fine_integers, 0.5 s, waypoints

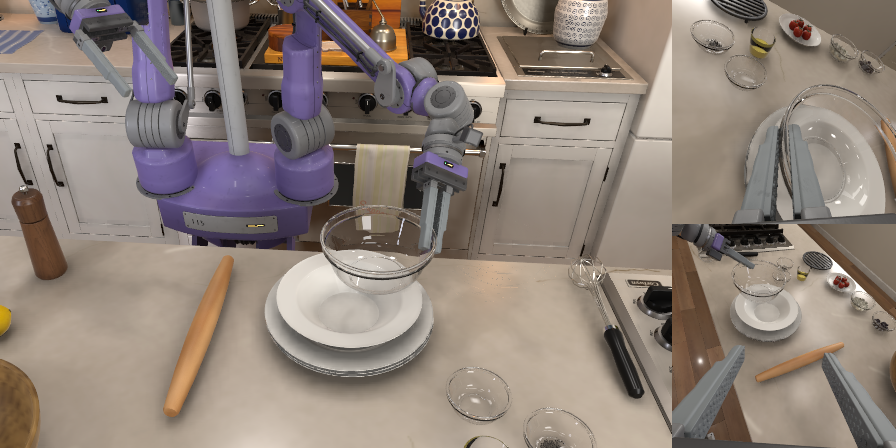R 354 -9 346, 44 67 -60, 87 -49 9, 80. L 475 439 151, 80 -12 -59, 21 -86 46, 9. Camera 1188 346 661, -83 -6 -56, -8 100 1
35405,-869,34591,-21383,-13129,-11426,8000,47478,43907,15070,24750,5712,11987,910

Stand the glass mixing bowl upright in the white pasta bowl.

35372,-922,34601,-21373,-13123,-11431,8000,49682,40031,13322,24605,5669,11946,1
